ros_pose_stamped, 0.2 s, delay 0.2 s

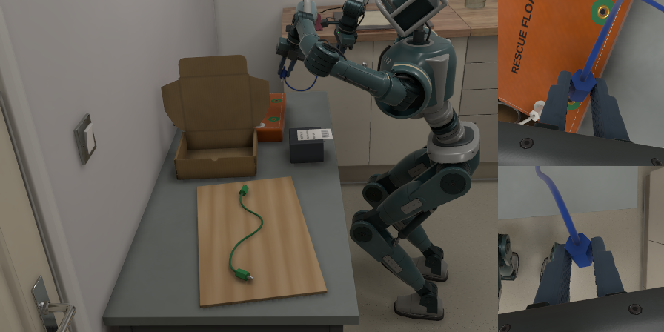R 325 -68 1004, 30 -15 -94, 41 -87 27, 22. L 483 104 1002, 38 -5 -92, -87 -35 -34, 22. Base. Camera -138 1991 1730, 34 -81 -49, -93 -35 -7
right_pose: {position: {x: 0.3249, y: -0.0685, z: 1.0040}, orientation: {x: 0.958, y: 0.231, z: 0.129, w: 0.111}}
right_gripper: {position: 0.0216}
left_pose: {position: {x: 0.4829, y: 0.1037, z: 1.0020}, orientation: {x: -0.804, y: 0.561, z: -0.175, w: 0.091}}
left_gripper: {position: 0.0215}
base: {forward: 0.0000, left: 0.0000, turn_left: 0.000}

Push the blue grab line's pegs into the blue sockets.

right_pose: {position: {x: 0.4093, y: -0.0489, z: 0.9946}, orientation: {x: 0.959, y: 0.183, z: 0.191, w: 0.099}}
right_gripper: {position: 0.0003}
left_pose: {position: {x: 0.5716, y: 0.0891, z: 0.9946}, orientation: {x: -0.831, y: 0.505, z: -0.223, w: 0.061}}
left_gripper: {position: 0.0000}
base: {forward: 0.0000, left: 0.0002, turn_left: 0.000}
